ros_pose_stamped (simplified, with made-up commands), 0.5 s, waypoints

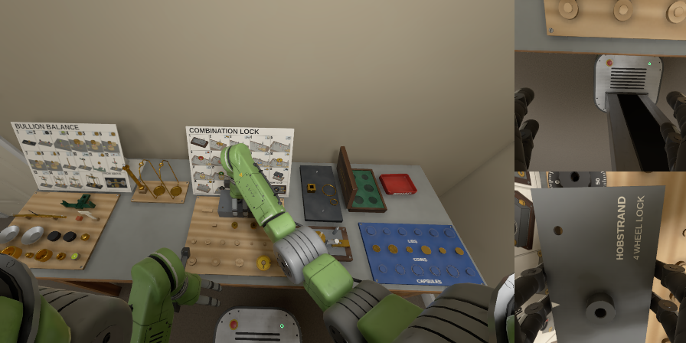R 509 70 81, -1 -1 -100, -100 0 1, 90, tips 18 -53 147, 18 53 147, -18 53 147, -18 -53 147. L 189 188 120, 0 0 -100, 0 -100 0, 126, tips 18 74 147, 18 -74 147, -18 -74 147, -18 74 147. Base. Camera 107 3 800, 61 1 -79, 2 -100 0
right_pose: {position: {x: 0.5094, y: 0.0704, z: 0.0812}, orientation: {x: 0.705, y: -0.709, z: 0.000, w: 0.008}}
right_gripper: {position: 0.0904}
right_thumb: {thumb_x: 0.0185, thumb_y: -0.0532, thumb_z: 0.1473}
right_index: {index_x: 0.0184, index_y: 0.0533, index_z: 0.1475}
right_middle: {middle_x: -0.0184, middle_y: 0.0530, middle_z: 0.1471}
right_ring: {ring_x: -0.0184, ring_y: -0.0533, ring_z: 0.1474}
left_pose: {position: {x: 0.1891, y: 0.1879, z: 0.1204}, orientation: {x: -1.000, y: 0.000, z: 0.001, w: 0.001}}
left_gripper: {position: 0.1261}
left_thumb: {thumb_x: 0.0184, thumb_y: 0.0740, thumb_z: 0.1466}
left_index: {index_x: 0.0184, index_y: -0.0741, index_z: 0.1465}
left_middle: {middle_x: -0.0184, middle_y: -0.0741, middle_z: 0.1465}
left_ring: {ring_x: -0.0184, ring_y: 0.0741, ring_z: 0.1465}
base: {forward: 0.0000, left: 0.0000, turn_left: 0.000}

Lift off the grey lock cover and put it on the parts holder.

right_pose: {position: {x: 0.5205, y: 0.0966, z: 0.0409}, orientation: {x: 0.705, y: -0.709, z: 0.000, w: -0.001}}
right_gripper: {position: 0.0758}
right_thumb: {thumb_x: 0.0185, thumb_y: -0.0382, thumb_z: 0.1471}
right_index: {index_x: 0.0184, index_y: 0.0291, index_z: 0.1471}
right_middle: {middle_x: -0.0184, middle_y: 0.0277, middle_z: 0.1467}
right_ring: {ring_x: -0.0184, ring_y: -0.0278, ring_z: 0.1468}
left_pose: {position: {x: 0.1882, y: 0.1874, z: 0.1205}, orientation: {x: -1.000, y: 0.000, z: 0.001, w: 0.000}}
base: {forward: -0.0001, left: -0.0001, turn_left: 0.000}
